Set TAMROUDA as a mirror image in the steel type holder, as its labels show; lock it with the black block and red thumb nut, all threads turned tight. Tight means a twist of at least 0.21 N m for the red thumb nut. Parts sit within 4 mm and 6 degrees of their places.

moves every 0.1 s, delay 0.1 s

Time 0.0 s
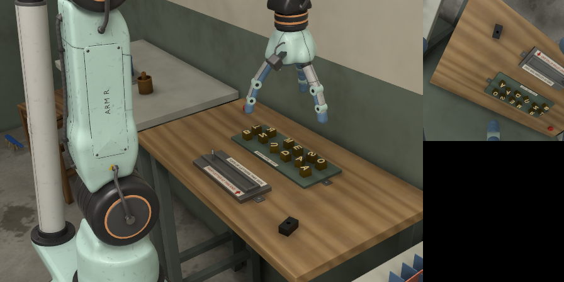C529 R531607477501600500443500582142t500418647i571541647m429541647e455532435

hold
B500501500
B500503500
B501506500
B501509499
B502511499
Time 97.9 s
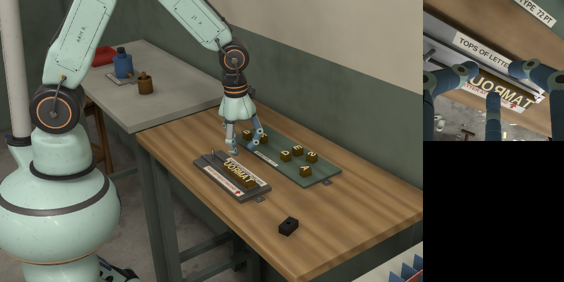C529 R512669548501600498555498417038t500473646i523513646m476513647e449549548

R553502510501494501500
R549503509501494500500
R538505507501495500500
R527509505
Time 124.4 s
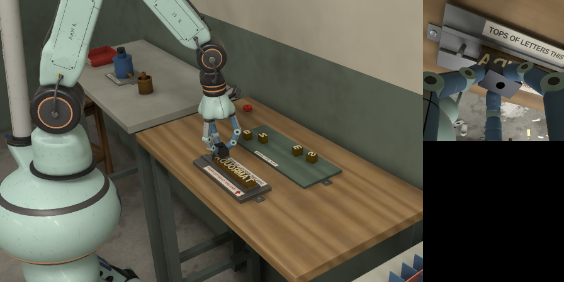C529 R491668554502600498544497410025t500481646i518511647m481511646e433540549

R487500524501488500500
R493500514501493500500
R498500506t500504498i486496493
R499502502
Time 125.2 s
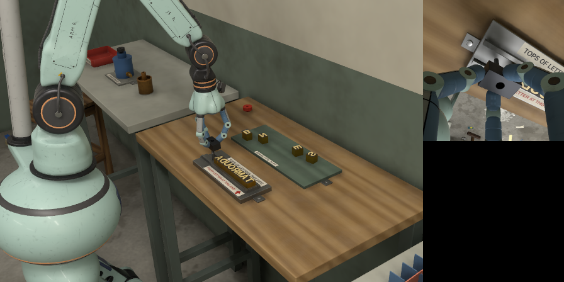C529 R487670561502600500554498416025t500481645i517510646m481511646e432540551

Rm513497495
R500500500t500504499
hold
hold
R500500500498499500500
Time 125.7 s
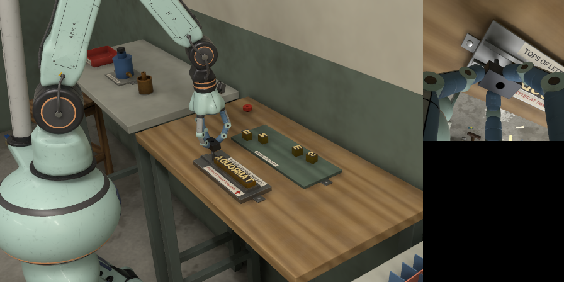C529 R487670561502600500554498416025t500481646i517510646m481511646e432540551

R500501500497499500500
R500502501497500501500m513498495
R500502502497500501500
R500502501497500500500i487497495
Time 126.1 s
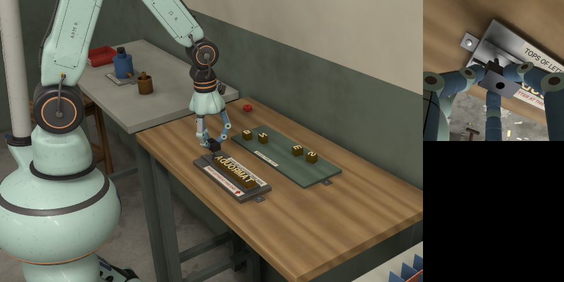C529 R487671562502600496555496416025t500481646i517510646m481511646e433540552

R500502500t500503499
R499503500
R499504500i486497494
R500499500
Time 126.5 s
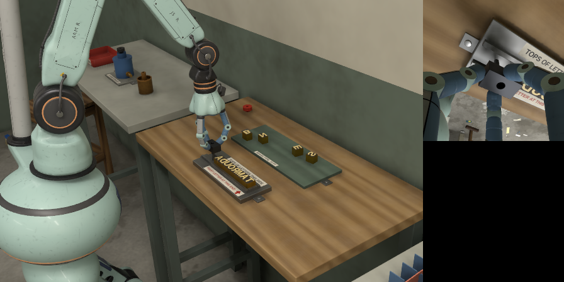C529 R487672562502600494555494416025t500481646i518511646m481512646e434541552

R500499500m512497495
hold
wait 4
R500499501
R499498501
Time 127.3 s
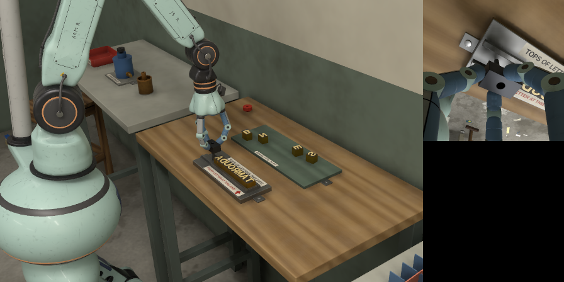C529 R487672562502600494555494416025t500481646i518511646m481512646e434541552

R499497500501500501500
R500498500
R501498500500500500500
hold
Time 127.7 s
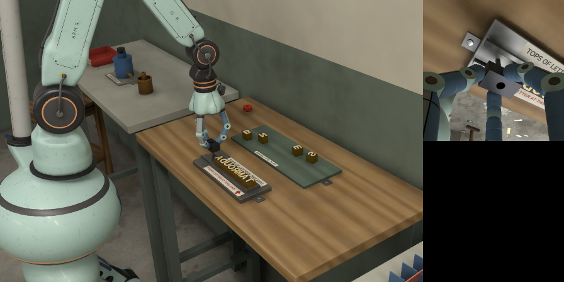C529 R487671562501600494555495416025t500481646i518511646m481512646e433541552

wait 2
R500500500
hold
R500500500500501499500
R500501500m513498495
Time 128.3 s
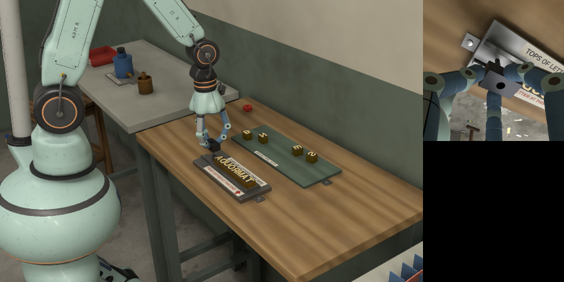C529 R487671562501600494554494416025t500481646i518511646m481512646e433541552

R499501500499501499500
hold
R500501500
R500503500t499502499
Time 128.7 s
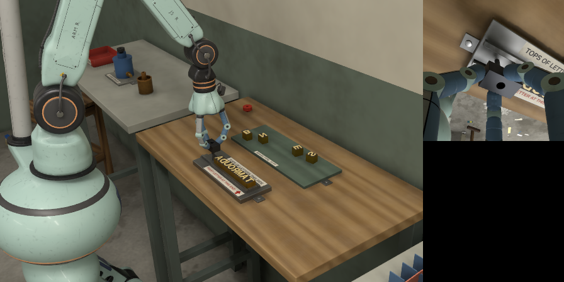C529 R487672562503600493553493416025t500481646i518511646m481512646e433541552

R500504500t499502499
R500504500t499502499
R500505500t499503499
R500505500t499503499
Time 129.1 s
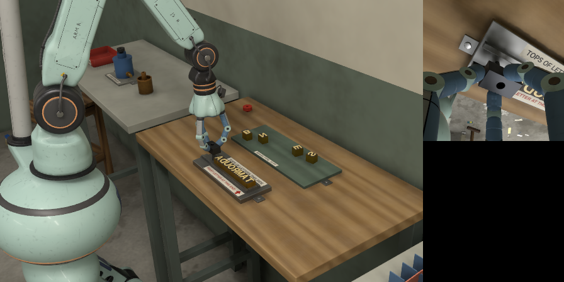C529 R487674562503600494553493416025t500481646i518511646m481512646e435542553

R499505500t499503499
R500504500t499502499
R500505500t499502499
R500505500t499502499
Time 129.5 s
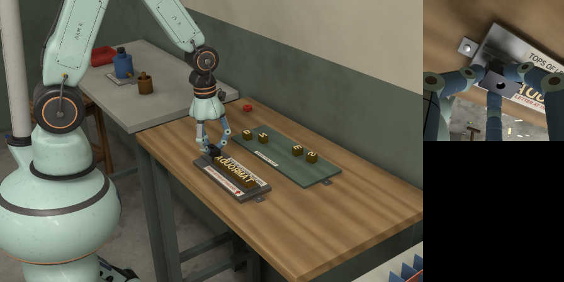C529 R487676562503600494553493416025t500481646i518511646m481512646e437543554

R500505500t499503499
R500504500t499503499
R500504500t499503499
R500504500t499502499
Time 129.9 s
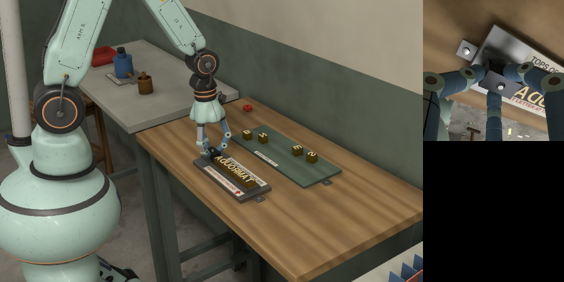C529 R487678562502600493553493416025t500481646i518511646m481512646e439544554

R500505500t499502499
R500505500t499502499
R499504500t499503499
R500500500t499503499i487496495
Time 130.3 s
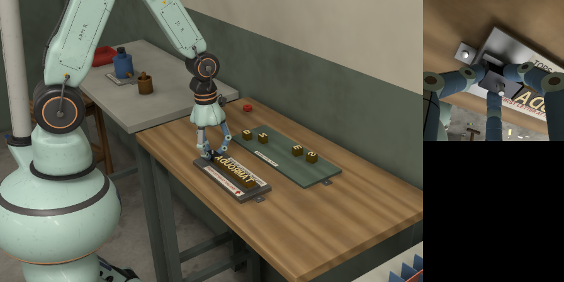C529 R487680562503600494553493415025t500481646i517511646m481512646e440544555

Rt499503499
Rt499502499
Rt499502499
Rt499502499
Rt499503499
Rt499503499i488496495m512497495
Rt500501500i494498498m506499498
Rt500499500i501500500m499500500
Rt500497500i502501500m498501500
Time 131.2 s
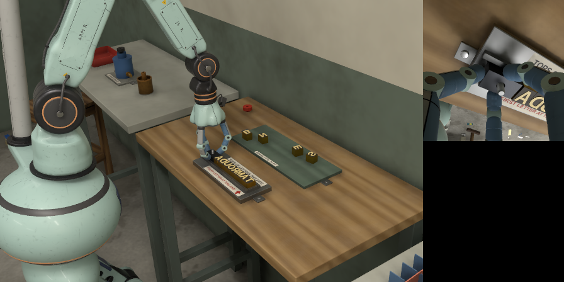C529 R487680562503600494553493416026t500481646i518511646m481512646e440544555

Rt500496500i504502500m497503500
Rt500491500i508505500m493505500
Rt500491500i509506500m493504500
Ri506504500m496502500
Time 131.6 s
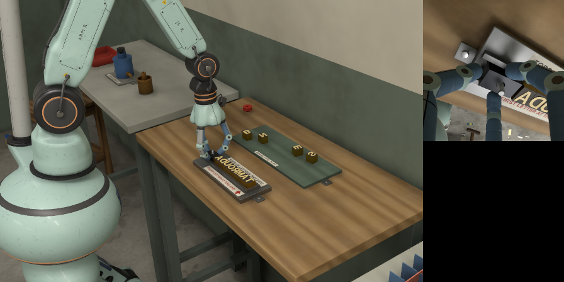C529 R487680562503600494553493416034t500476646i521512646m477514647e440544555

Ri502501500m499500500
R499497500
R499492500
R500484500
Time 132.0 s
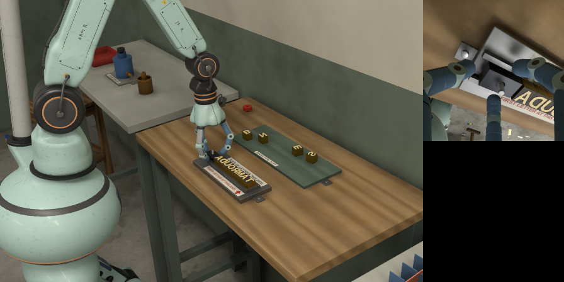C529 R487679562503600493553493416046t500469646i527516646m473516647e439544554

R501477501
R502478506500497500500
R505485512500494501500
R510492523500490501500
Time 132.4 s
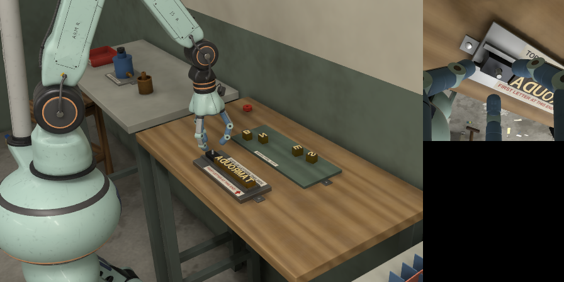C529 R487670564503600494556493417046t500469646i527516646m473516647e433541553

R514497534500485501500
R517500542500481501500
R518501546501479501500
R519501548501478501500
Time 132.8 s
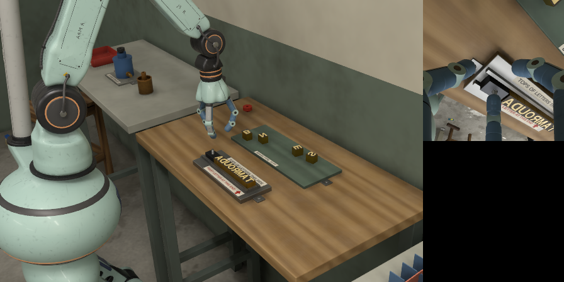C529 R492669577503600494571494430046t500469646i527516646m473516647e436543557

R520501549501477501500
R520500550501477502500
R520500550502477502500
R519501548502478501500
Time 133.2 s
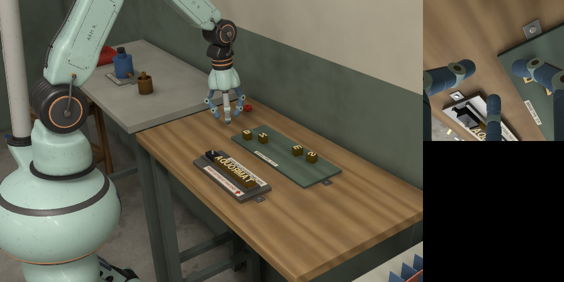C529 R501669601502600495592496462046t500469646i527516646m473516647e445552569

R519501548502478501500
R520500549502478501500
R520500549502478501500
R518504547502478501500
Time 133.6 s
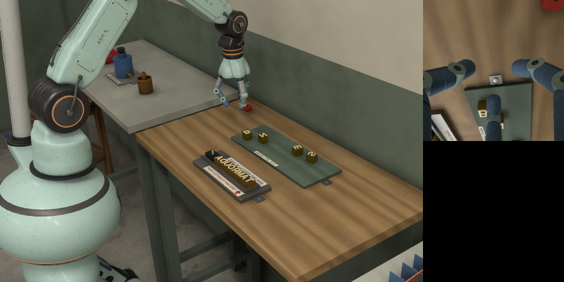C529 R509669622501600498600499494046t500469646i527516646m473516647e452562580

R517508544502480501500
R514514534502484500500
R511519525501488500500
R506518515501493500500
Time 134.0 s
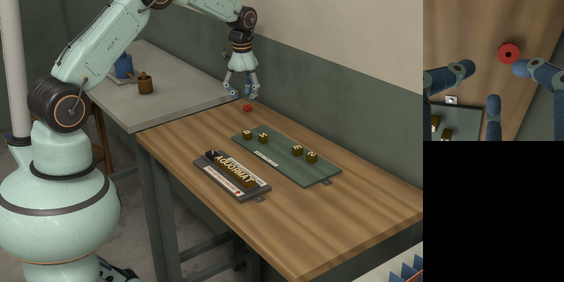C529 R515674640500600499598500522046t500469646i527516646m473516647e457576589

R502512506
R500506501
hold
hold
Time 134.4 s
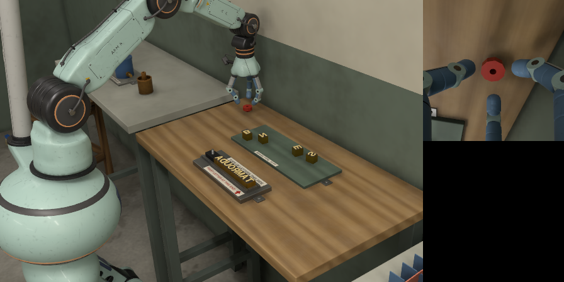C529 R516678643500600500597500526046t500469646i527516646m473516647e458578590

R501500499
R501502499
R501503499
R501507499
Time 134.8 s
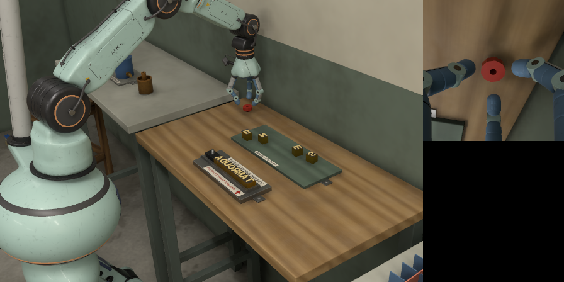C529 R517679642500600500597500526046t500469646i527516646m473516647e458578590

R501510498
R500511499
R500510500
R500507500
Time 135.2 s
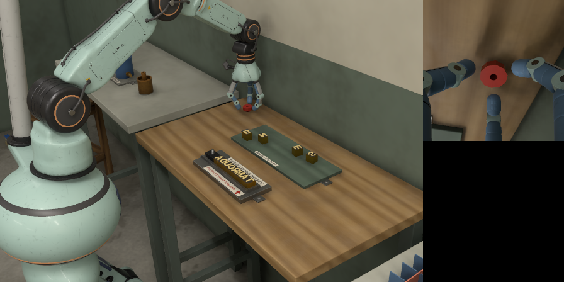C529 R517683642500600500597500526046t500469646i527516646m473516647e459580591

R500504500
R500502500
hold
Rt500504501i497498501m504497500
hold
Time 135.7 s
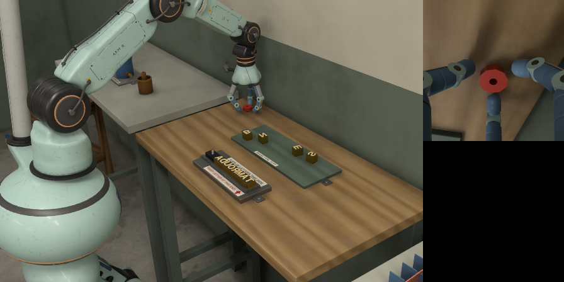C529 R517684642500600500597500526046t500469646i527516646m473516647e460581591

Rt500504500i496498500m504497500
Rt500506500i495497500m505497500
Rt500506500i495497500
Rt500505500i495497500m505498500
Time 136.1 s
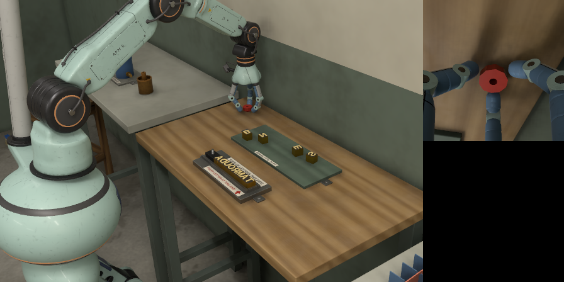C529 R517684642500600500597500526036t500474647i523513647m478513647e460581591

Rt500506500i495497500m505497500
Rt500501500i499499500m505497500
Rt500503498i496497498m503498498
Rt500506497i491495496m507496496
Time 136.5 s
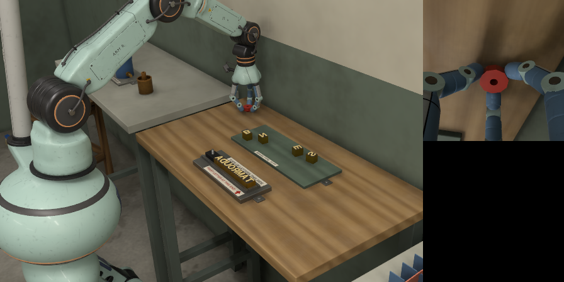C529 R517684642500600500597500526028t500478648i520511648m482511648e460581591

Rt500507497
Rt500505498i493496497m505497497
hold
Ri494496497
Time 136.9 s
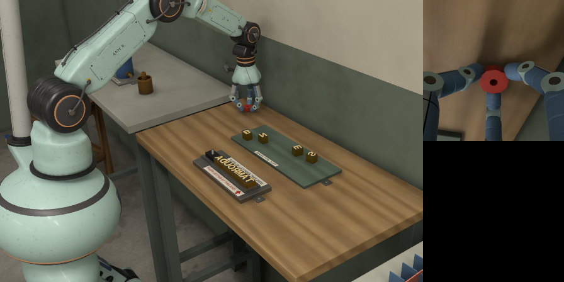C529 R517684642500600500597500526026t500479647i519511647m482511646e460581591

hold
R500499500
R500494500
R500487500t500505498m506496498
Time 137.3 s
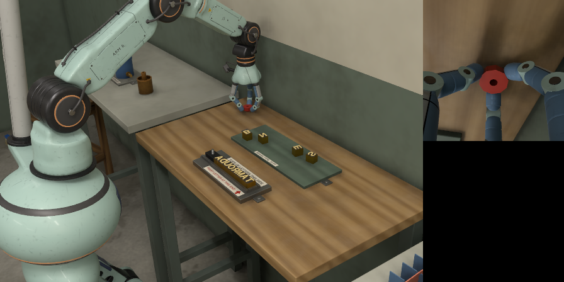C529 R517684642500600500597500526026t500479647i519511647m482511646e459581591

R500476500t500506498i493495497
R500469499
R498472494500497500500
R495480486500494500500m507496497
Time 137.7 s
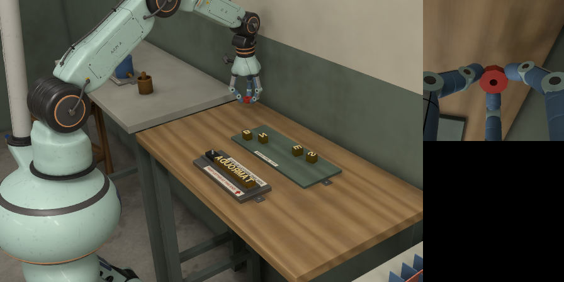C529 R517673642500600500597500526026t500479647i519511647m482510646e457575588

R491489475500489500500
R487496466500485500500
R483499457500481500500i492495496
R481499451500478500500t500507497i492494496m508495497
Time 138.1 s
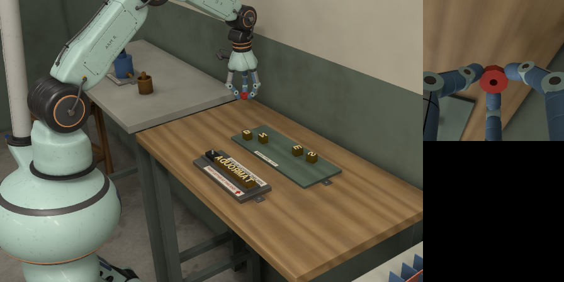C529 R514669632500600501592499540026t500479647i519511647m482510646e454566583

R481499450500477501500
R482500451499478501500
R481500449499478500500
R481499451500478500500
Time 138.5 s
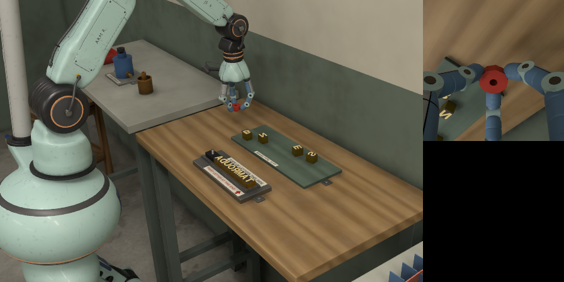C529 R506669610500600501573499568026t500479647i519511647m482510647e448555571

R481499449500477501500
R481500450499477501500
R481500450499477500500
R481500451499478500500
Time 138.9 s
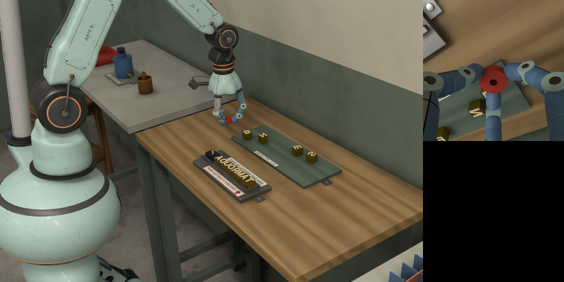C529 R497669585500600501542499591026t500479647i519511647m482510647e440545558

R482500453499479500500
R484500456500480500500
R487500466500484501500
R491500475499488501500
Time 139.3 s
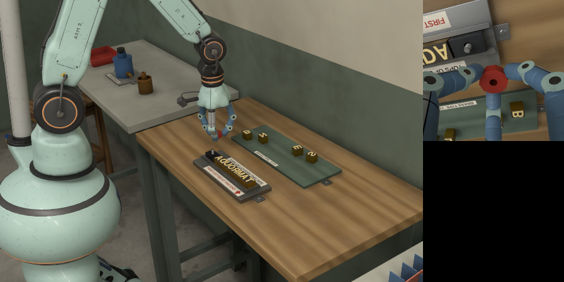C529 R490669565501600502513498599026t500479647i519511647m482510647e434541551

R495500486499494500500
R498500495499498500500
R499502499499499500500
R500504500
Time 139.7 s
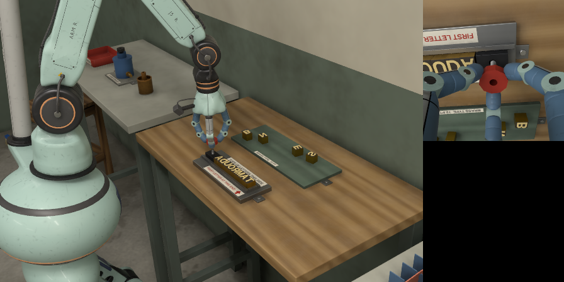C529 R488669560500600501505499600026t500479647i519511647m482510647e433540550

R501504500
R501503500
hold
hold
